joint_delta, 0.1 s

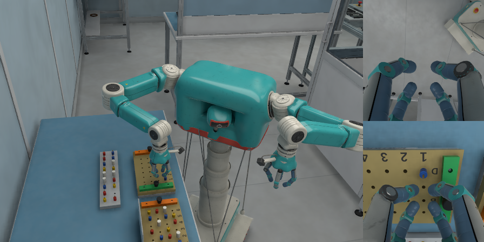R joints 85 43 -77 105 90 -84 86, 424 -110 77, 0 0 -100, 99 -12 0, 22, tips 0 -17 124, 18 0 123, 0 18 124, -17 0 123. L joints 78 81 -50 108 -75 105 -42, 418 353 243, 1 0 -100, 0 -100 0, 32, tips 0 22 123, 22 0 123, 0 -23 124, -23 0 123. Torso joints 401. Base. Camera 1323 415 1045, -74 -36 -56, -46 89 4

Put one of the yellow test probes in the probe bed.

R489545509462511495415501t500500499i501500500m500501500r499500500 L500500500500500500500501t500500500i500500500m500500500r500500500 B500500500
